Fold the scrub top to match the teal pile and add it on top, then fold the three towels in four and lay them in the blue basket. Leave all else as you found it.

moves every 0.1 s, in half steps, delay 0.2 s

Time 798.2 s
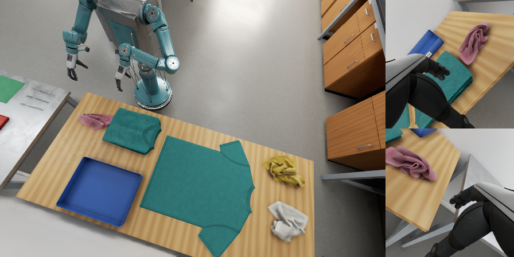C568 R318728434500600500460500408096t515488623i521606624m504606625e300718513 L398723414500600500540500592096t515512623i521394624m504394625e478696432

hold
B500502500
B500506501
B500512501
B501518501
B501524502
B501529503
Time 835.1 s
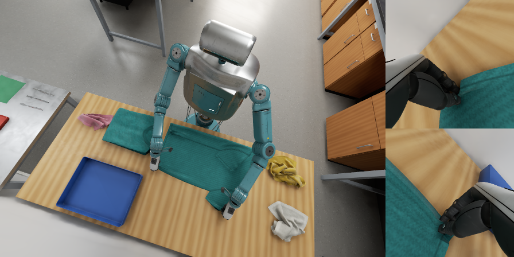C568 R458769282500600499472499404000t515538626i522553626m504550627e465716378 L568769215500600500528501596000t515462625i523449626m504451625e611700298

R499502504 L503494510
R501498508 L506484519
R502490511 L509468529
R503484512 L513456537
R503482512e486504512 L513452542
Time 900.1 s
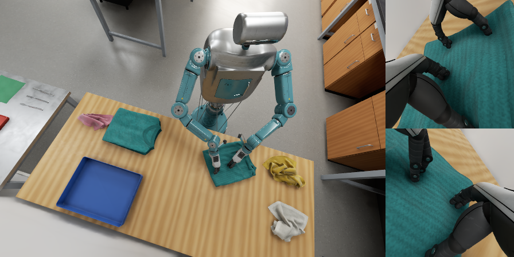C568 R556767287500600500522500402096t516493624i521604624m504607625e494703356 L590766295500600500558500582096t516512623i521395624m504393625e658700361

R502502481500476500500t499500500 L491500508500476500500e492508504
R503502480500476500500i500494502 L491502508500476500500e489506502
R505502484500478500500 L490502510500478500500
R507502488500478500500i500496501 L490502513500478500500
R508502493500476500500 L492500514500478500500
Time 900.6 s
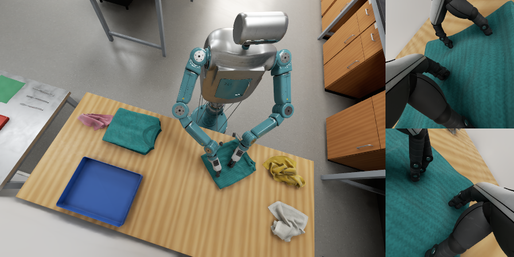C568 R556767281500600500543500410094t516493624i521598626m504606626e496699353 L588766298500600500538500592096t516512623i521395624m504393625e656703362

R509502494500476500500 L494500518500476500500
R509502494501476498500 L494500518500476500500
R511502496503476500500i501499500 L491500518500478500500
R511502498502478501500i501500500 L490500517501478498500
R513502500500478500500 L492500517501478498500
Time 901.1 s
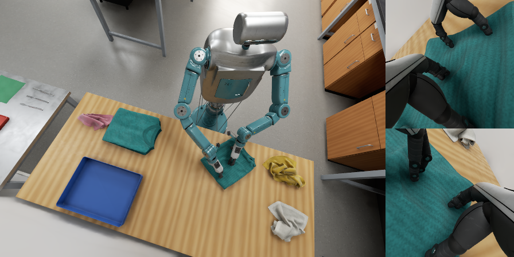C568 R558767279500600500561499421093t516493624i521596627m504606626e498697351 L586766302500600500517500598096t516512623i521395624m504393625e653707364

R514502501500476500500 L493502520500478500500
R516502505500476500500 L493502522500478500500
R516502509502478501500 L493500522500478500500
R516502512502480501500 L493500522500480500500
R514502511500480500500i499500500 L493500522501482498500
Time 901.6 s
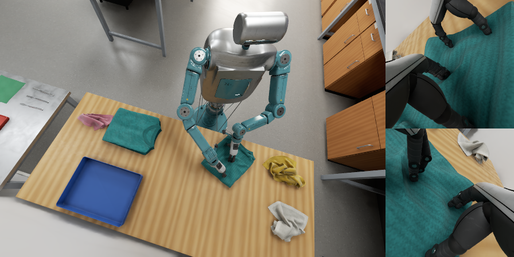C568 R562767279500600499576499435094t516493624i521597626m504607625e503697350 L584766307500600500496500600096t516512623i521395624m504393625e649711366

R514502511501480498500m501501500 L496502522501482498500
R513502510502484501500 L496502519500484500500e489506502
R513502510502486501500 L495500516500486500500
R508502506500490500500i501500499m501500499 L497498510500490500500m500501500
R504502505500494500500 L498500506500494500500
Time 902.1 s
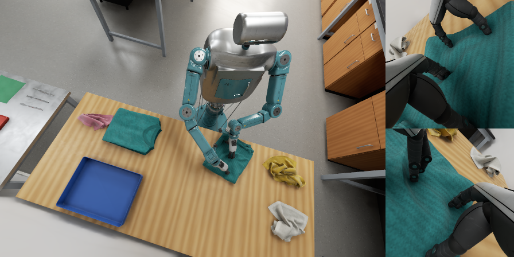C568 R565767282500600500586500449094t515493624i520597626m504607625e506698349 L582766313500600500480500598096t516512623i521395624m504393625e645713368

R502502504i501501500
R502502501502498501500t500499499i501498501
Ri500496501
Ri500498501m500500501
Rt501501501i500498501
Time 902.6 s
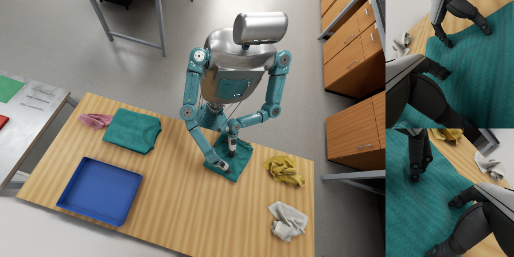C568 R566767282500600500588500453094t515493623i521597626m505607624e507698349 L582766314500600500476500597096t516512623i521395624m504394625e644714368

Rt501501501
Ri500499500
Ri501501499
hold
Rt500499499i501502499
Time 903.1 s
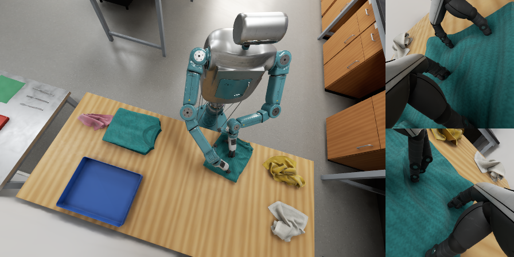C568 R566767282500600500588500453093t516493624i521596627m504606625e507698349 L582766314500600500476500597096t516512623i521395624m504394625e644714368

Ri500500501
Ri500498501
Rt500501500i500499500
Ri500500499
Ri500502499m499500500
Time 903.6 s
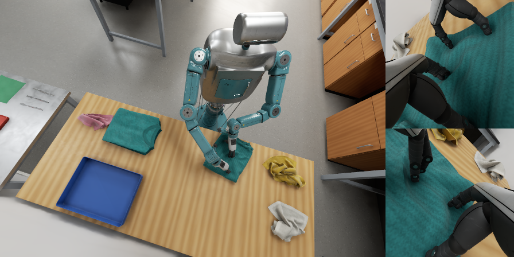C568 R566767282500600500588500453094t516493623i521596627m504607625e507698349 L582766314500600500476500597096t516512623i521395624m504394625e644714368

Ri500501500
Rt501500500 Lm500501500
Ri500499500
R500502500
Rm501500500
Ri500497501
Ri500496502
hold
Ri500498500
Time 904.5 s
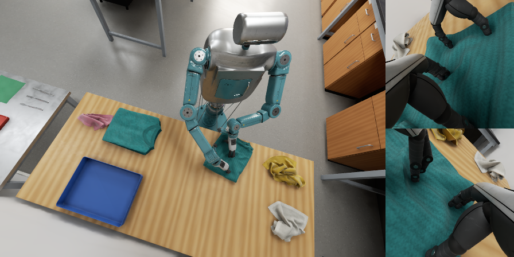C568 R566767283500600500588500453093t516493623i521597626m504607625e507698349 L582766314500600500476500597096t516512623i521395624m504394625e644714368

Ri500500499
Ri500502499
Ri500503499
hold
Rm500499500
hold
Ri500499500 Lm500499500
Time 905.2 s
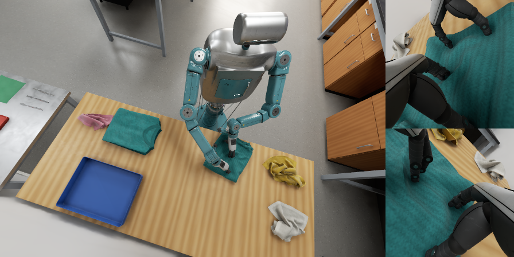C568 R566767283500600500588500453093t516493623i521597626m504606625e507698349 L582766314500600500476500597096t516512623i521395624m504393625e644714368

Rt499500500
hold
L500498500t499492501i500503501m500503500
L500490500500502500500t499487501i500508501m500509500
Ri500499500m501500500 L503478500500504500500t500484501i500512501m500512500
Ri500498501 L508464496500506500500t500487500m500512500
L513456492500510500500t500487500i500505498m500512500
Ri500497501 L520458490500518500500t500486500i500506499m500512500
Rt501500500 L526466489500524500500t500491500i500510499m500512500
